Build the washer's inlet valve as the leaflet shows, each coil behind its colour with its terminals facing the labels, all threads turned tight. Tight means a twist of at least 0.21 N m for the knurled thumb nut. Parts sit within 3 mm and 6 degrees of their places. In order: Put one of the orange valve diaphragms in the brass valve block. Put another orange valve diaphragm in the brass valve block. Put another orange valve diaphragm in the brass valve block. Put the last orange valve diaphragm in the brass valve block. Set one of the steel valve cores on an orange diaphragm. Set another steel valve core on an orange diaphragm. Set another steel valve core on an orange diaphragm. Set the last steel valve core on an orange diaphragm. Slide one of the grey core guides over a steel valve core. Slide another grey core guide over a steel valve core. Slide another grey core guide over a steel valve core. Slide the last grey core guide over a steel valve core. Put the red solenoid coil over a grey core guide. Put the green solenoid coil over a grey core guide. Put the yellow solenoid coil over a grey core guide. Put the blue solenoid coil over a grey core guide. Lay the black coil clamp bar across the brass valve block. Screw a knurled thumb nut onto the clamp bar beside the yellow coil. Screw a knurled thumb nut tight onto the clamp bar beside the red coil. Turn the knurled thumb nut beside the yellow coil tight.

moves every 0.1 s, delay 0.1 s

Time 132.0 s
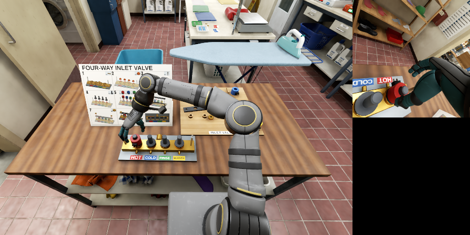C549 R457623334496600495423494437061t513502605i520576606m506576606e545579316

R559440490499530501500
R562444508499530501500
R560449529499530501500
R557453546499530502500
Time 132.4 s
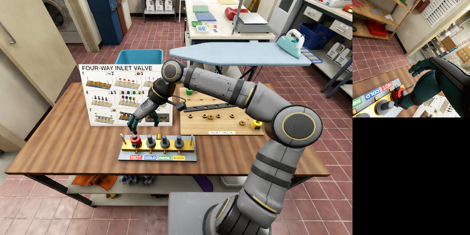C549 R473604330493600496407492463062t513502605i520576606m506576606e563567300

R551459559499530502500
R547464568499530501500
R543469574500530501500
R539472578500530501500
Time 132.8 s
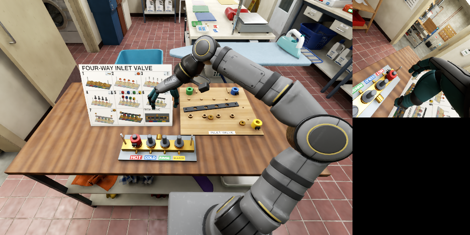C549 R489590345490599498401490494062t513502605i520576606m506576606e568565292

R536475581501531501500
R533479582501531501500
R531486584502531501500
R529496583502531501500
